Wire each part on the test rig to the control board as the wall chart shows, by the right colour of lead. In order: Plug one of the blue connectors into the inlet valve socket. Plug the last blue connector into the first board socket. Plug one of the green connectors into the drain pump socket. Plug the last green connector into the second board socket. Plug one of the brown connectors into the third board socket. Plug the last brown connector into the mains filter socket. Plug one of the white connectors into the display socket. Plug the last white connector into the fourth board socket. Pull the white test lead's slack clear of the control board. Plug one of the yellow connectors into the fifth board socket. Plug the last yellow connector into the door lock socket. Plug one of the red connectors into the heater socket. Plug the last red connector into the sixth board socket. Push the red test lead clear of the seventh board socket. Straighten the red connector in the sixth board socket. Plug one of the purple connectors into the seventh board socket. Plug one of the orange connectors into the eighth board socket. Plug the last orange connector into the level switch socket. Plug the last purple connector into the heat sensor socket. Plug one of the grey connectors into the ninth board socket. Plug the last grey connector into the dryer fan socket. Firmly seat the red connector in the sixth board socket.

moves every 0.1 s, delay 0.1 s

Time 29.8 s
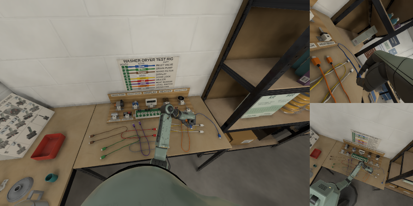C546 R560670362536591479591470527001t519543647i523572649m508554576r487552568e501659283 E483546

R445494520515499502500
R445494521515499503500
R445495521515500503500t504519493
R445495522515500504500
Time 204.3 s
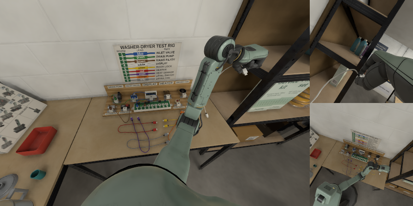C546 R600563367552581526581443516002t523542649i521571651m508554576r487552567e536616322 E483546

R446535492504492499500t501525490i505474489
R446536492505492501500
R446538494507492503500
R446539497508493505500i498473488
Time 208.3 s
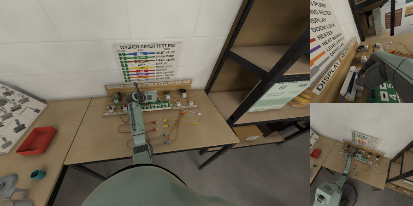C546 R490649424494560580600506503002t521541649i522571651m508554576r487552567e482650298 E483546

R500505510510500500500t502519493i503481493
R499504508508499500500t502517494i503483494
R500503504505499500500t502514496i502486496
Rt502512496i502488496
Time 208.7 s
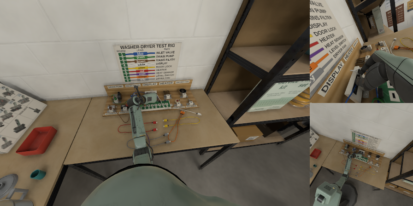C546 R490650428493551586600506504002t521541649i521571651m508554576r487552567e482652296 E483546

Ri502487496
Rt501512497
hold
hold
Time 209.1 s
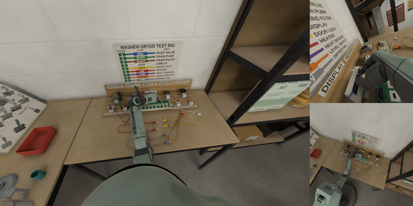C546 R490650428493550586600506504003t521541649i521570651m508554576r487552567e482652296 E483546

hold
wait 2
R500499500499499499500
R500500500498498497500
R500501499498497495500
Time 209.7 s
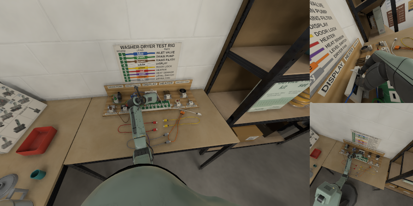C546 R490650427493552585600504506003t521541649i521570651m508554576r487552567e482652296 E483546

R500502499498497495500
R500502500499498497500
R500503500
R500504500
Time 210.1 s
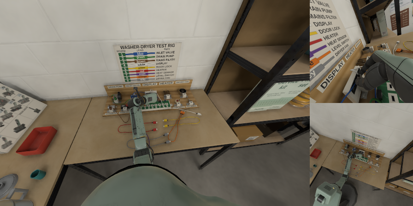C546 R490652427493554584600499509003t521541649i521570651m508554576r487552567e483652295 E483546

R500505500
R500505500
R500504500
R500504500
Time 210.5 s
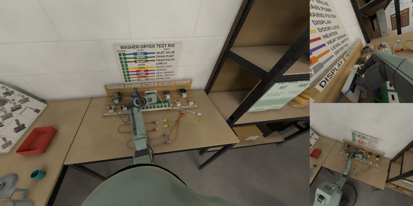C546 R490653427493553584600499509003t521541649i521570651m508554576r487552567e483653295 E483546

R499505500t500516495i502485495
Rt500518494i503482494
Rt500521493i503480493
R500504500t501523492i504477491
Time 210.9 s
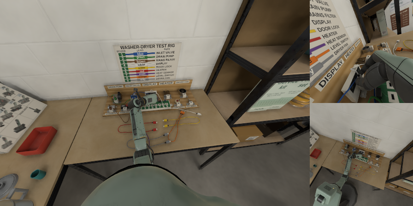C546 R490653428493553584600499509002t521542649i521571651m508554576r487552567e483653295 E483546

Rt501525491i505475490
Rt501526490i505474489
Ri503474489
hold
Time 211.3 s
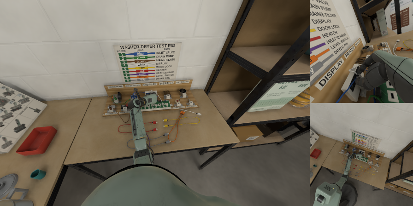C546 R490654427493554584600499509000t518543648i533568651m508554576r487552567e483653294 E483546

Rt506525491i493476489
Rt513521492i492477489
Rt510520493i491480491
hold
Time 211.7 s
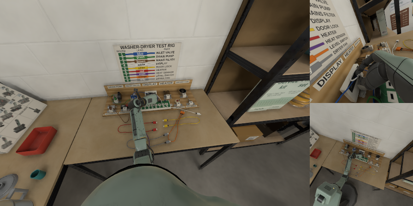C546 R490654427493553584600499509000t509547646i529567650m508554576r487552567e483653295 E483546

Ri498476489
hold
hold
Rt518525492
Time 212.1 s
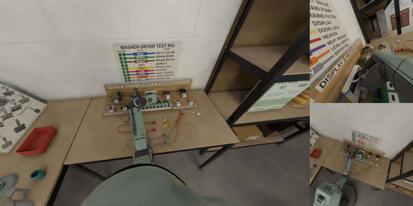C545 R490653428493553585600499509000t504543647i522566649m508554576r487552567e483653295 E483546

hold
hold
hold
hold
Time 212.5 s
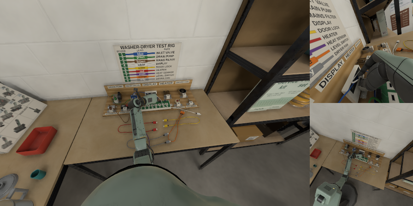C545 R490653428493553585600499509000t504543647i522565649m508554576r487552567e483653295 E483546

hold
Rt516525492
R499505500t516523493i504480491
R499502498t515519495i503483494
R499498496t514517496i500487495
R500493494t513514497i499489496
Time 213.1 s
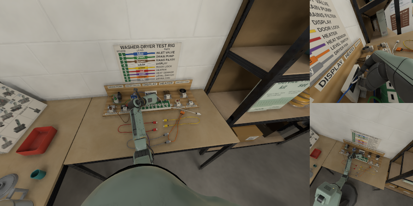C546 R490653427493553584600499509000t506544647i525566650m508554576r487552567e483653294 E483546

R500492493t512513497
R500490494t508509498i501491497
R500492495t508506499i500494498r500499500
Rt507506499m500499502r500499502
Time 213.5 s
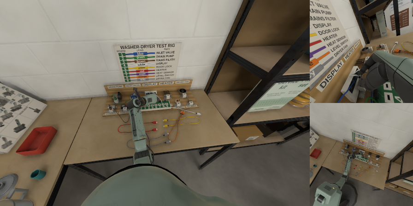C546 R490649424493554584600499509001t510541648i522568651m508554576r487552567e483654293 E483546

Rm500499503r500499502
R500499500m500499503r500499503
Rm500500502
hold
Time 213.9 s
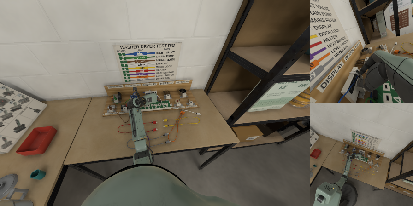C546 R490649423493554584600499509002t514540648i522569651m508553579r487551570e483654293 E483546

Rm500500501
Rm500500501
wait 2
R500500503499501502500
R500500507497503504500
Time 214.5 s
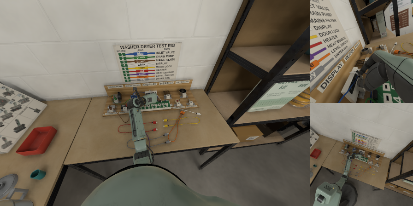C546 R490649424493554584600500508002t514540648i522569651m508553580r487551571e483653294 E483546

R501500508496504506500
R501501508496504507500
R501502506496504506500
R500502504497503505500
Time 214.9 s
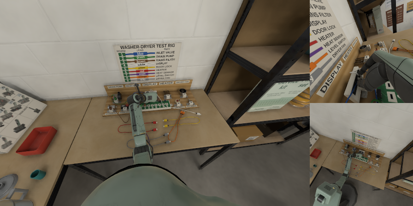C546 R490649427493558581599510502002t514540648i522569651m508553580r487551571e482649300 E483546

R500504502498502503500
R500504501
hold
R500501500
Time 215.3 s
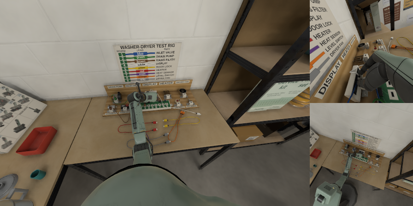C546 R490651428493559580599513500002t514540648i522569651m508553580r487551571e482648301 E483546

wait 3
R499501500
R499503499
R500503499
R500502500
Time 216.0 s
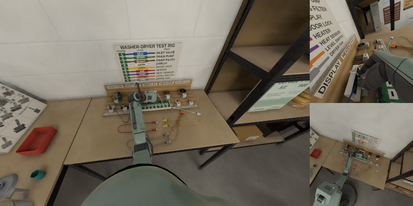C546 R490652427493559580599513500002t514540648i522569651m508553580r487551571e482649301 E483546

R500502501
R500502501
R500501499
R500501498
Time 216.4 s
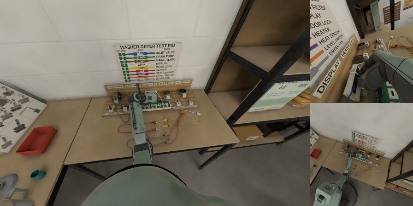C546 R490653428493559580599513500002t514540648i522569651m508553580r487551571e482649301 E483546

hold
R500501500
hold
R500501501
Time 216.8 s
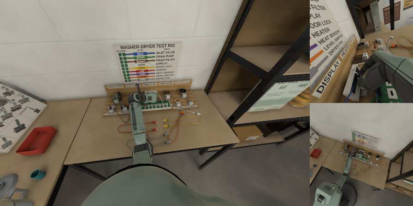C546 R490653427493559580599513500002t514540649i522569651m508553580r487551571e482649301 E483546

hold
hold
Rt503509498
Rt503510498i501491497m500500499
Rt502511497i501490497m500500498r500500499
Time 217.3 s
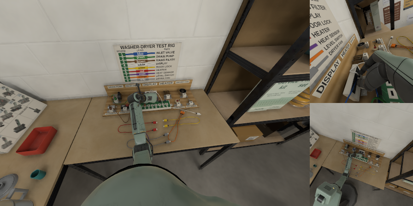C546 R490653428493559580599513500002t514540649i522569651m508553580r487551571e482649301 E483546

Rt502512497i501489497m500501497r500501498
Rt501513497r500501497
Ri502488496m500500498
hold
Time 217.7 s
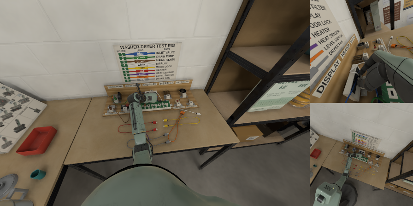C546 R490653428493559580599513500002t513540649i522569651m508554577r487551568e482649301 E483546

R500502500m500500499
R500503500
R500504500
R500504501
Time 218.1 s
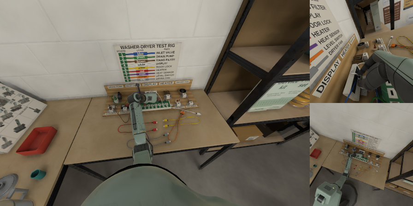C546 R490653428493559580599513500002t512540649i523568650m508554576r487551568e482649301 E483546

R500504501
hold
hold
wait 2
R502504502496503505500t502520493i502484494
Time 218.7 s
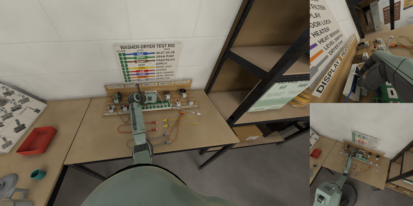C545 R490653428493559580599513500002t513540649i523568650m508554576r487551568e482649301 E483546

R503503502493506510500t503526491i503478491
R502504502495505507500t502527490
R502506502t502526491
R502508501t502524491i500480491
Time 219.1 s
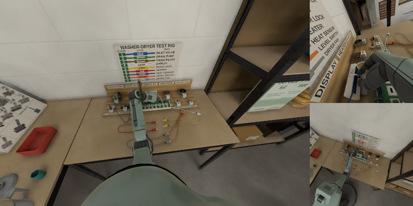C546 R490653428491562578597522493000t511541648i526566650m508554576r487551568e481646305 E483546

R502510500
R502512500
R501514501
R500514501t505526492i503483493
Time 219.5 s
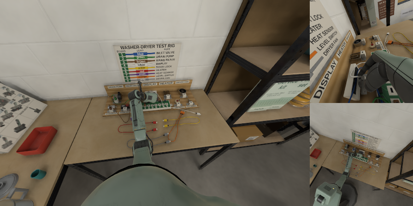C545 R490654429492562578597522493001t507539648i523563648m508554576r487551568e481646305 E483546

R500514501t514528492i503483493
R501514501
R501513501
R500506501
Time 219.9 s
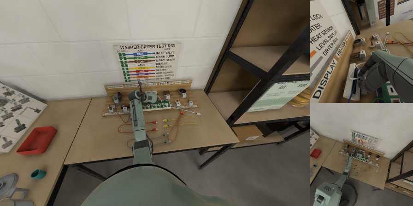C545 R490656428492563578597522493002t510537649i523562649m508554576r487551568e482646305 E483546

R499497501499499500500
R499495501
R500494501t510527492
R500495500t509523493i503482492
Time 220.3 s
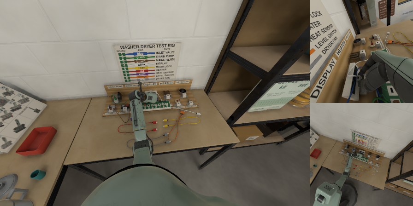C546 R490655428491564577597522493001t510539648i522565650m508554576r487551568e482646305 E483546

Rt509525493i504479491
Rt508522494i503482492
Rt508515497i502488496m500500499
Rt507511498i500491497
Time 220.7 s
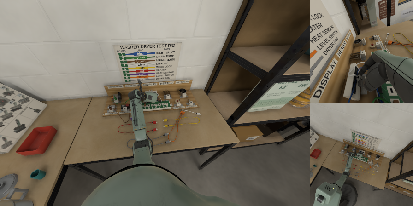C546 R490654428491563577597522493001t510540648i522566650m508554576r487551568e482646305 E483546

Ri502489496
Rt505512497
Ri502488495
hold
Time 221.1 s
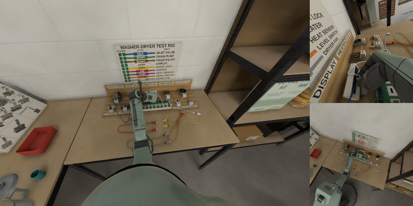C546 R490654428491563577597522493003t511538649i522566650m508554575r487551568e482646305 E483546

R500501499t504514496i502488495
R500502499t504514497
R500502500
R500502500i502488496
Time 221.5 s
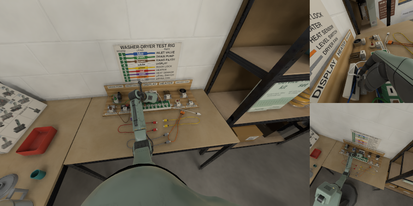C546 R490655428491563577597522493003t511538649i523565649m508554575r487551568e482646305 E483546

R500503500
hold
Rt504517496i502486494m500500501
Rt504519495i502483493
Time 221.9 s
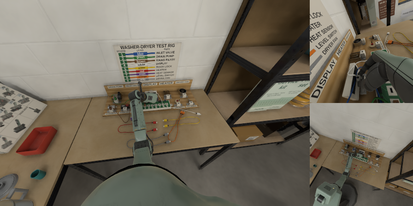C546 R490655428491563577597522493002t511538649i523565650m508554575r487551568e482646305 E483546

Rt504522494i502481492
Rt506524493i503479491
Rt507527491i505477489
Rt508528491i505476489
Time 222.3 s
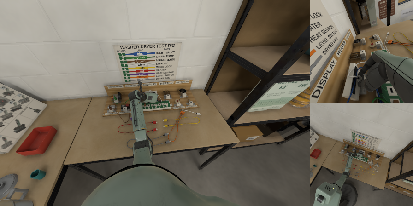C546 R490655428491563577597522493001t508538649i522563649m508554576r487551568e482646305 E483546

Ri504477489
hold
hold
hold
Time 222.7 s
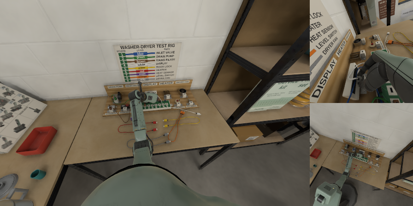C546 R490655428491563577597522493000t507539648i525562649m508554576r487551568e482646305 E483546

hold
hold
Rt513526493i501481491
hold
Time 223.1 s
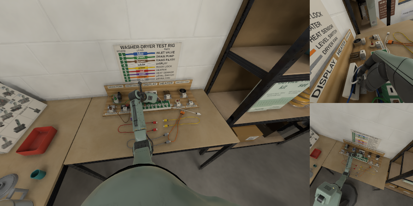C546 R490655428491563577597522493000t504541647i525560648m508554576r487551568e482646304 E483546

Rt515521495i501485493
Rt515517496i500488494
R501500499t514514497i498490495
R501496496t515515497i497493497m500500499
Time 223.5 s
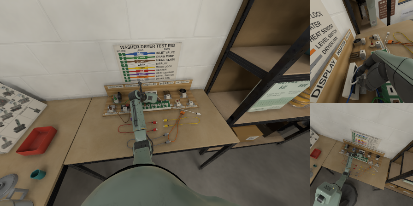C546 R490655428491563577597522493000t505542647i526562649m508554576r487551568e482646304 E483546

R500493493i500490497
R500490491t513516497i501491497
R501488492t510511499i500493498
R501490493t507509499i500494498m500500502r500500501
